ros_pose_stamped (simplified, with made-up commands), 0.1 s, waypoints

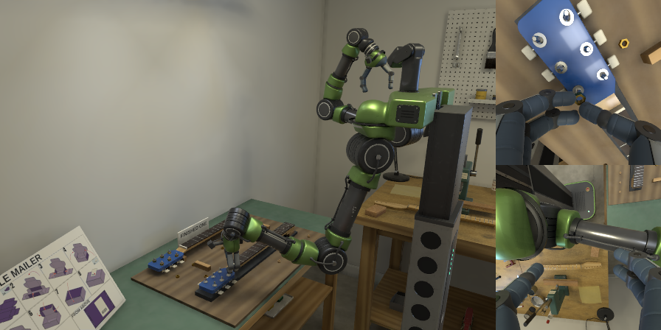R 222 -273 1548, -17 4 -98, 99 0 -17, 90, tips 0 -54 146, 12 53 147, -12 53 147. L 473 445 935, 5 -4 -100, 77 -63 7, 1, tips 0 9 129, 12 -11 131, -12 -6 129. Base. Camera -280 1441 1672, 54 -79 -27, -82 -57 1
right_pose: {position: {x: 0.2221, y: -0.2726, z: 1.5475}, orientation: {x: -0.705, y: -0.704, z: 0.046, w: 0.076}}
right_gripper: {position: 0.0899}
right_thumb: {thumb_x: 0.0000, thumb_y: -0.0540, thumb_z: 0.1458}
right_index: {index_x: 0.0115, index_y: 0.0530, index_z: 0.1468}
right_middle: {middle_x: -0.0115, middle_y: 0.0530, middle_z: 0.1468}
left_pose: {position: {x: 0.4730, y: 0.4448, z: 0.9352}, orientation: {x: 0.904, y: 0.427, z: 0.015, w: 0.030}}
left_gripper: {position: 0.0008}
left_thumb: {thumb_x: 0.0000, thumb_y: 0.0094, thumb_z: 0.1286}
left_index: {index_x: 0.0115, index_y: -0.0115, index_z: 0.1313}
left_middle: {middle_x: -0.0115, middle_y: -0.0055, middle_z: 0.1292}
base: {forward: 0.0000, left: 0.0000, turn_left: 0.000}

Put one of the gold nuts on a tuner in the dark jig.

right_pose: {position: {x: 0.2221, y: -0.2733, z: 1.5474}, orientation: {x: -0.705, y: -0.704, z: 0.043, w: 0.072}}
right_gripper: {position: 0.0901}
right_thumb: {thumb_x: 0.0000, thumb_y: -0.0543, thumb_z: 0.1458}
right_index: {index_x: 0.0115, index_y: 0.0526, index_z: 0.1468}
right_middle: {middle_x: -0.0115, middle_y: 0.0526, middle_z: 0.1468}
left_pose: {position: {x: 0.4741, y: 0.4431, z: 0.9272}, orientation: {x: 0.904, y: 0.426, z: 0.015, w: 0.035}}
left_gripper: {position: 0.0000}
left_thumb: {thumb_x: 0.0000, thumb_y: 0.0070, thumb_z: 0.1273}
left_index: {index_x: 0.0115, index_y: -0.0076, index_z: 0.1296}
left_middle: {middle_x: -0.0115, middle_y: -0.0069, middle_z: 0.1292}
base: {forward: 0.0000, left: 0.0005, turn_left: 0.000}
